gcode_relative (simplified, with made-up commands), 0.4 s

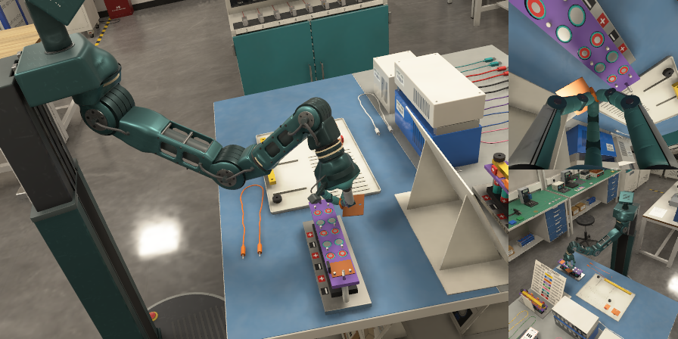R 547 -318 141, 16 22 -96, -6 98 21, 2, tips 0 -7 150, 12 7 153, -7 4 150. Base. Camera 202 -1139 880, 15 81 -57, 94 -29 -18

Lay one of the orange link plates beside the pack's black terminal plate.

G91 G1 X-62.3 Y-58.6 Z-4.1 A-7.3 B9.3 C10.2 S0.0
M100 (index) 0.0 0.0 -1.0
